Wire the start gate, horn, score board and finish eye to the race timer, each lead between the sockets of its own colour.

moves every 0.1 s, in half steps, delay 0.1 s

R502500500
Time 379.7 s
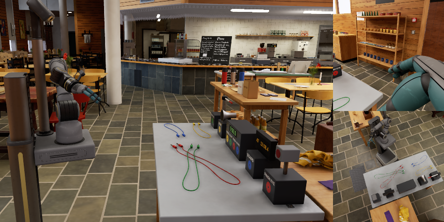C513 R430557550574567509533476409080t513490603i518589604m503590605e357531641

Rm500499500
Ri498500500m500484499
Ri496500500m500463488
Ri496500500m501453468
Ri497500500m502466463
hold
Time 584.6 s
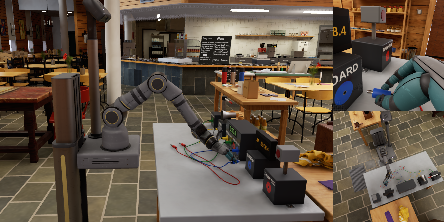C513 R582627558566575495507488401003t513527604i513548605m505538553e493541582

R543522512527502525500
R545518508
R534512503
Rt502517494i502484493
Rt502511497i501489496
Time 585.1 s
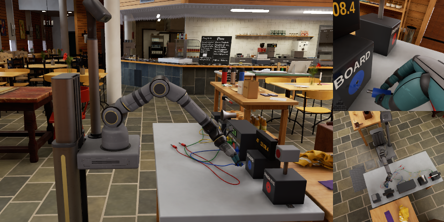C513 R589630560557582504507500400003t513527604i514548605m505538553e496546580

Rt502509497i501491497
hold
Rt501510497
R500500500
R504500500500504500500
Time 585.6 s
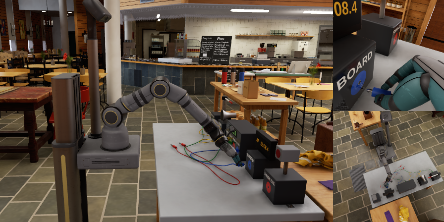C513 R589630560557582504507500400004t514527604i513548606m505538553e496546580

R510500497498510502500
R514498497498516504500
R516498496498522504500
R512498497498520504500
hold
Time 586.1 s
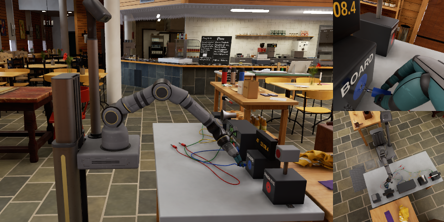C513 R592630559555583498497499400004t514527604i513548606m505538553e499550580

hold
hold
hold
hold
R504500500500504500500
R506500501500506500500
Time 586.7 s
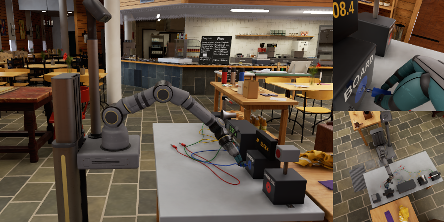C513 R592630559555583495494499400004t514527604i513548606m505538553e500551581

R510500503500506500500
R512498503500506500500
R512498503
R510498503
R506498501
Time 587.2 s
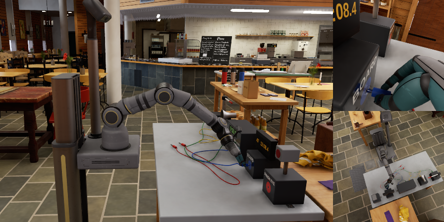C513 R594630559555584493490499400004t513527604i513548606m505538553e501554581

hold
hold
Rt501512496i502489496
Rt501514495i502487495
R502500500t502516495i503485494
Rt502520493i503481492
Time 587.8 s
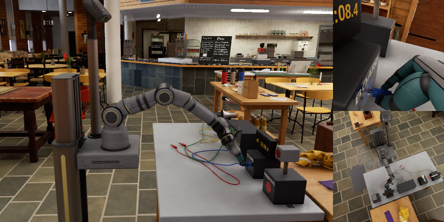C513 R594630560555584493490499400003t513527604i513548606m505538553e501554581

R504500500t503523490i504477489
R506500501i502476488
R509502505
R511500507t505521491i503476488
R513500507
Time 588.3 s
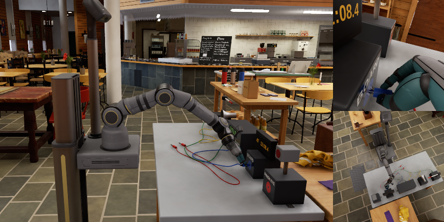C513 R595630560554584493490499401001t511529603i514549606m505538553e502555581

R513500507
hold
hold
hold
hold
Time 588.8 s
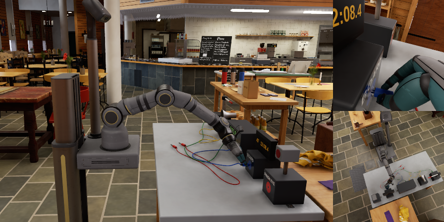C513 R596630560554584493490499401001t511529603i513549606m505538553e502556582

R509504505
R511504505
hold
Rt507521491i505476489
hold
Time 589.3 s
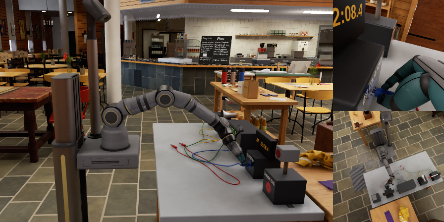C513 R596630560554584493490499401001t511530603i513549606m505538553e502557582

hold
R506502501t504511496i502487495
R502500500t500499500i500499500
Ri500501500
Rt500498500
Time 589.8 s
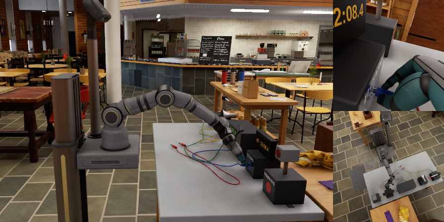C513 R596630561555583494490499400003t510528603i513551606m505538553e502557582

Rt500498500i500501499
Rt500497500i500502499
Rt501495501i500505499m500499504
R496500498499498494500t502496501m500499503
R490502497498494482500t502498501i500502500m500499506
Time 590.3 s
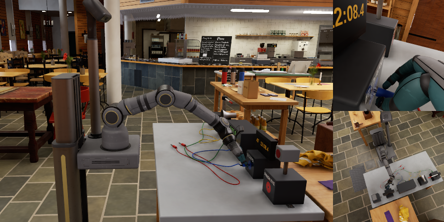C513 R596630560555583494490499400010t511524604i513556605m505537555e502556582

R481504496499488466500m500500504
R473506495499484454500m500500504
R467508493501480448500m500501503e479460516
R465512493503480445500m500500502e487474507
R467512495505480449500m500500502e494488497
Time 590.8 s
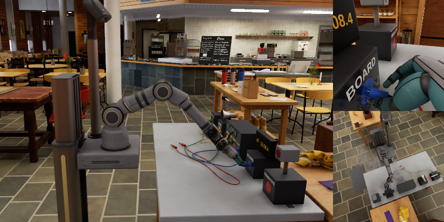C513 R592631559577564499500498400011t512523604i513556605m505537561e499549584

R476510500506484461500e499498494
hold
hold
hold
hold
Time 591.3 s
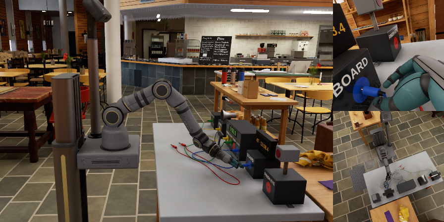C513 R590632560586550506507500400010t513523604i513556605m505537562e498549584

Rt500499500
Rt500502500i500498500
Rt500505500i500495500
hold
Rt499505500i500495500
Rt500505500i501495500
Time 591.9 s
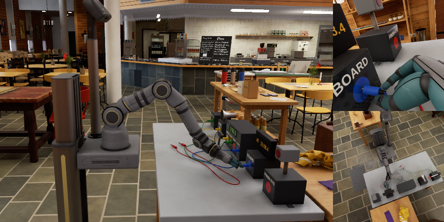C513 R590632560586550506507500400003t513528605i513551605m505537562e498549584

Rt500503499i500497499
Rt500508498i501492498m500500498
Rt500509497i501491497m500500497
hold
Rt501506498m500500497
hold
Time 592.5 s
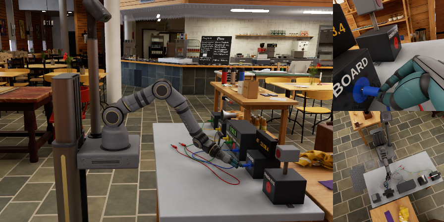C513 R590632560586550506507500400000t513532604i513547605m505537558e498549584

Rm500500497
hold
Rm500500497
hold
Rm500500498
Rm500501498
R500502500
R498504500
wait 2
